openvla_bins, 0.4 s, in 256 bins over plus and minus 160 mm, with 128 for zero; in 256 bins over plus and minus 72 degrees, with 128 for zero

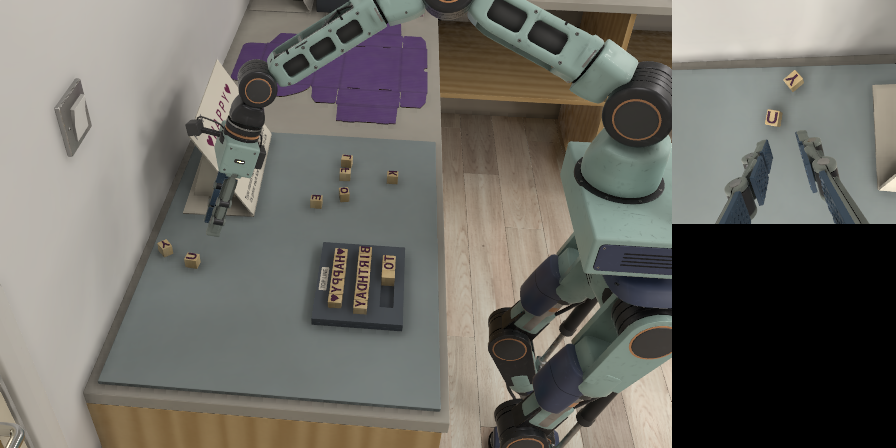R -228 -9 1376, -34 82 46, -22 -55 81, 32. Base. Camera 1793, 1 -76 -65

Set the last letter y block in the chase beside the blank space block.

75 129 148 139 91 116 59 128 128 128
